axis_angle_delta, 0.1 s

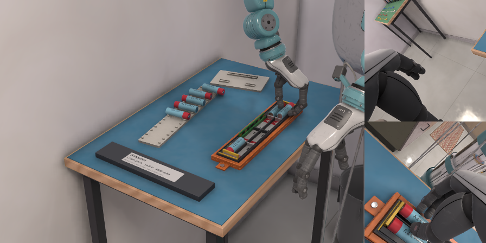R 12 -366 36, 4 -14 -99, -29 95 -14, 18, tips 15 31 124, 21 64 126, 4 64 125. L 282 -25 134, 0 0 -100, -100 0 0, 96, tips 15 12 123, 21 -106 124, 4 -106 125. Base. Camera 957 497 736, -50 -70 -51, -80 60 -3

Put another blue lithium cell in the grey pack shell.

right position: 0.0 -0.1 0.0; gripper: 2.2; thumb: 0.0 -0.4 0.1; index: 0.0 0.0 0.0; middle: 0.0 0.0 0.0
left position: 0.0 0.0 0.0
base: 0.0 0.0 0.0
